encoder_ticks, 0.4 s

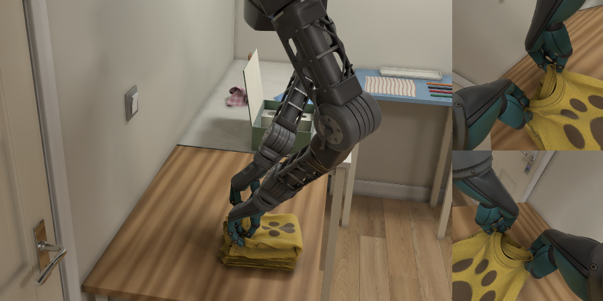R joints -35 17 -51 86 119 38 -102, 57 -41 106, -10 -3 -99, 96 26 -10, 0, tips 13 49 120, 21 57 126, 3 59 126, -12 50 122. L joints -35 20 -48 83 114 30 -98, 59 77 85, -7 1 -100, -94 33 7, 0, tips 16 -46 121, 23 -58 126, 4 -55 124, -13 -51 122. Torso joints 744. Base. Camera 74 1349 965, 3 -90 -44, -100 -4 2
1653,2238,1468,3021,3403,2486,882,0,13,49,120,21,57,126,3,59,126,-12,50,122,1652,2274,1505,2989,3343,2388,931,0,16,-46,121,23,-58,126,4,-55,124,-13,-51,122,744,0,0,2048

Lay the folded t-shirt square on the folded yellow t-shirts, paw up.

1650,2246,1469,3046,3424,2494,857,0,19,74,105,20,34,115,5,46,120,-12,50,122,1643,2297,1504,3047,3401,2407,873,0,20,-73,105,19,-34,115,5,-46,120,-13,-51,122,744,0,0,2048
